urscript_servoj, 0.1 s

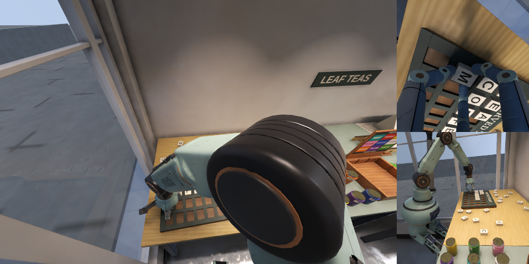R joints -52 26 112 -15 31 49, 266 374 41, 4 7 -100, 97 25 5, 31, tips 0 -22 146, 22 12 146, -19 12 146. Torso joints 173. Base. Camera 62 220 671, 74 9 -66, 12 -99 0
servoj([-0.8990, 0.4520, 1.9597, -0.2591, 0.5491, 0.8475])
rq_move(200)
set_thumb([0.000, -0.022, 0.146])
set_index([0.022, 0.012, 0.146])
set_middle([-0.019, 0.012, 0.146])
set_torso([0.173])
set_base([0.000, 0.000, 0.0000])

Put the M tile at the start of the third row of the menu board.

servoj([-0.8981, 0.4560, 1.9639, -0.2615, 0.5420, 0.8495])
rq_move(227)
set_thumb([0.000, -0.016, 0.144])
set_index([0.012, 0.008, 0.142])
set_middle([-0.010, 0.007, 0.142])
